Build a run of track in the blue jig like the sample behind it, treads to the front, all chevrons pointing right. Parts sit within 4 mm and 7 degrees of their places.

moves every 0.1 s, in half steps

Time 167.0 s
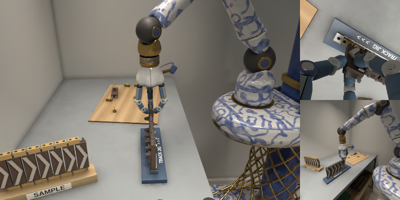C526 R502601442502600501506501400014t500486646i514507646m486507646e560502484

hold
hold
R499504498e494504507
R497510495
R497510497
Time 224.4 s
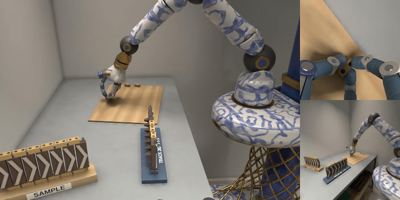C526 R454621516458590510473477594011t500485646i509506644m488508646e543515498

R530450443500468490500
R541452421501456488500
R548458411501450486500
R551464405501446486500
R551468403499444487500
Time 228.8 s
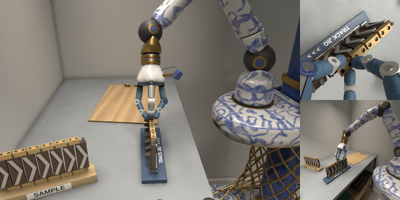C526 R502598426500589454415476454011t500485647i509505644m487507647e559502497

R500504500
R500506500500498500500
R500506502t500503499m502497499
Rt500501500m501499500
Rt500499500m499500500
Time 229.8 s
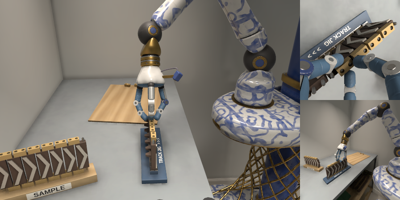C526 R502599426501589454415476453020t500480646i513507645m483510647e558503497

Ri505503501
Ri504502501
hold
Ri502501501
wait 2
R499486504t500499500i501501500m499500500
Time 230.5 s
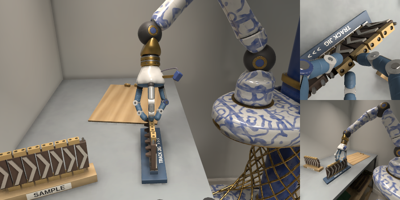C526 R502599426501589454415476453026t500479647i518510646m482511647e558503497

R499470512502504499500
R496466542507518496500
R491472572510530492500i501500500
R488486596512540491500
R487502608514546491500
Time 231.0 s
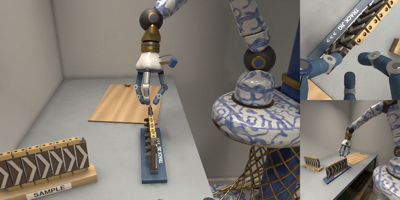C526 R500593443495592461405484473028t500478647i519511646m481511647e568498497

R487512610514548493500
R486518612512548493500
R486520612512548494500
R486518612511550496500
R489518610511550498500
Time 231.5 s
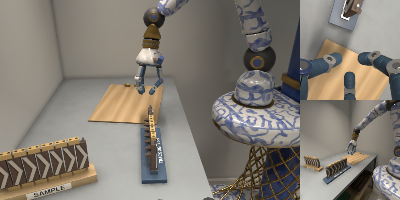C526 R496597474485596475402490517028t500478647i519511646m481511647e574495498

R487518610511550498500
R486518612510550500500
R487518610508550502500
R487518610507548504500
R486518612505550505500e495506523
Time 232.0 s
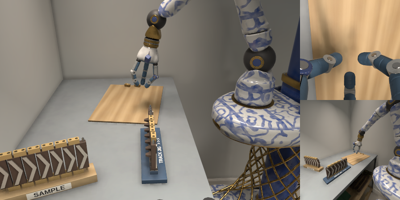C526 R493602504476597489419486558028t500478647i519511646m481511647e574496501

R486518612504550507500
R486518612504550509500
R487518610504548509500
R487520610502548511500
R487520610501548513500
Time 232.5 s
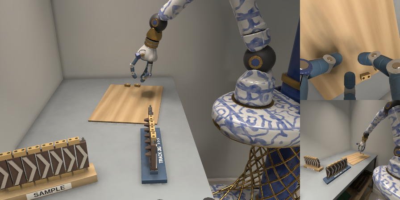C526 R489608534467594504455481587028t500478647i519511646m481511647e571498508

R487522610501548515500
R486528604500546516500
R486534593499542514500
R491534564500528510500
R495530532501514506500
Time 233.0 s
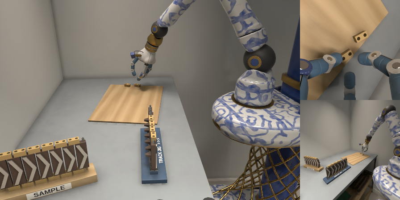C526 R487615557460590515489479597028t500478647i519511646m481511647e564504517

R498516510
hold
hold
R500500498
R498502500
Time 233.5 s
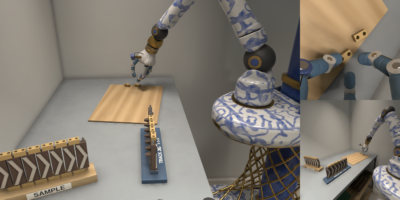C526 R487617558460590516490478597028t500478647i519511646m481511647e563505518

R496514501
R491526504500502502500
R486532505
R486532505500502500500
R491526504
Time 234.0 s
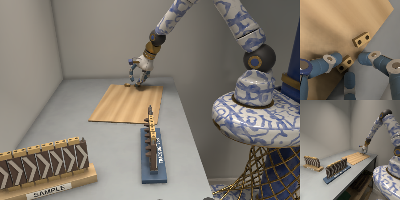C526 R484624559460590516491478597028t500478647i519511646m481511647e559509520

R493516503
R498506501
hold
Rt500503500i498499500m503499500
Rt500505500i496498500m505498500
Rt500505500
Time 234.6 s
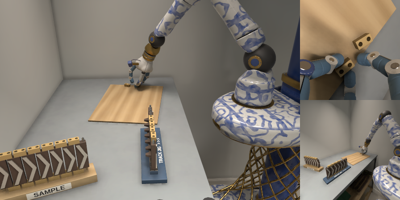C526 R483625559459590517491478597021t500482647i517510646m484509647e557510521

Rt500504500i496498500m504497500
Rt500501500i499499500m501499500
Rt500504498i495497498m506497497
hold
Rt500505498i495497498m505496497
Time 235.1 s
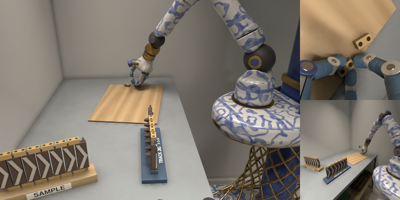C526 R483625559459590517491478597013t500485646i511506645m488509646e557510521

hold
hold
R500484498
R500468490500496498500
R506456458501482494500
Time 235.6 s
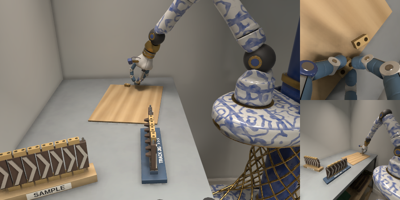C526 R483621557460590516489478597011t500486646i510505644m488509646e559509519

R511452425503468488500m503494499
R515456401504458484500
R518464389502452482500
R517470385500448482500e529478474
R517472383500448484500
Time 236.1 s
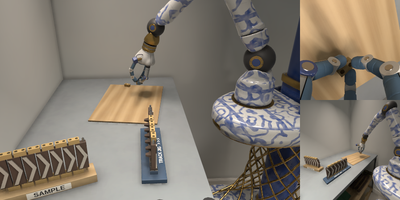C526 R487611530469595503448480583011t500485646i509505644m487508647e567501509

R519474383497446485500
R518472381496446489500
R517472383494446490500
R518474381494446490500
R518474381492446492500
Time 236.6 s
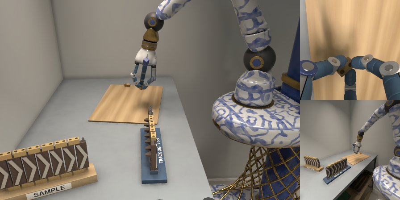C526 R492604498480597488414488549011t500485646i509505644m487508647e572497503

R518472381491446494500
R517472383489446495500
R517474383488446497500
R518474381488446499500
R518472381485446501500
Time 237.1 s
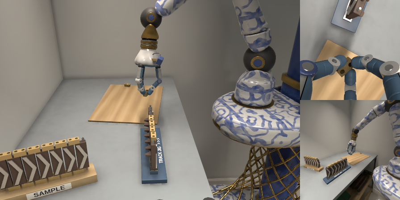C526 R497596466492596473400493503011t500485646i509505644m487508647e572496499

R518474381483446502500
R517476383483448504500e473512502
R516484389483452504500
R514492398484456507500
R511508429486468505500t500503499m504494497
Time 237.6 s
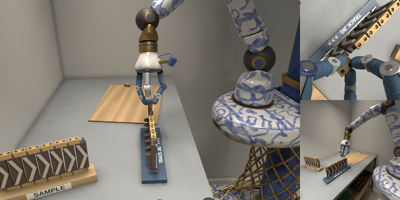C526 R501592437503591460409486462011t500485646i509505644m487508647e565499498

R507516463491484502500
R503514488496494501500
hold
hold
hold
R498502500500496500500
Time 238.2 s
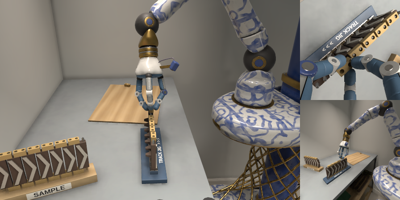C526 R502595434504590457411484458011t500485647i509505644m487507647e562501498

R497506497502494500500
R498508500502496500500
R500506500
R500506502
R500508500
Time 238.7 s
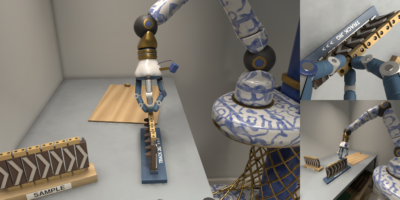C526 R502596434505591458412484455011t500485647i509505644m487507647e560502498

R500508500
R500508500
hold
hold
hold
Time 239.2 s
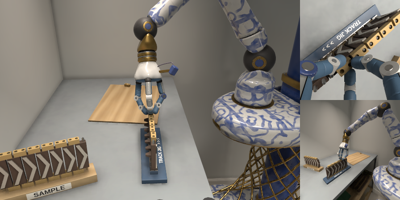C526 R502598434505591458412485455011t500485647i509505644m487507647e559503498

R500502500500498500500
R500504500
R500506500500496500500
R500504500t500503499m502496498
R500502500t500501499m501499499
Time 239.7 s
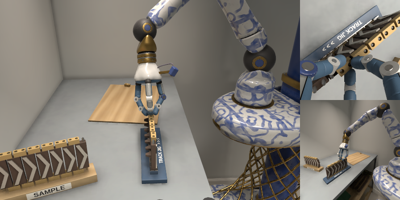C526 R502599434506591458413485453011t500485647i509505644m487507647e558503498

Rt500499500m499500500
R500500500t500499500i501501500m499501500
Rt500498500i502501500m498501500
Rt500497500i503502500m498501500
Rt500496500i504502500m497502500
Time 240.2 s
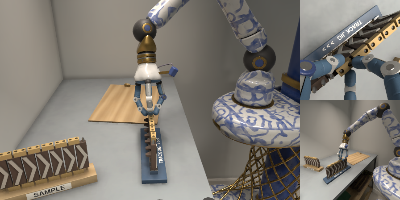C526 R502599434506591458413485453016t500482647i511506644m485509647e558503498

hold
Ri504502501m498501500
Ri504502502
Ri504502502m499500500
hold
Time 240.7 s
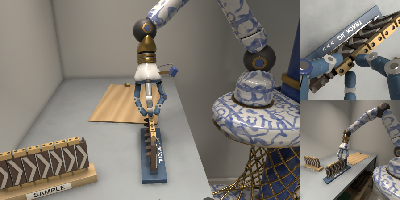C526 R502599434506591458413485453025t500479647i517509646m482510647e558503498

Ri502501501
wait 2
R499484504500502498500t500499500i501501500m499501500
R496470516502506499500
R489466547509520496500
R484472578514536495500
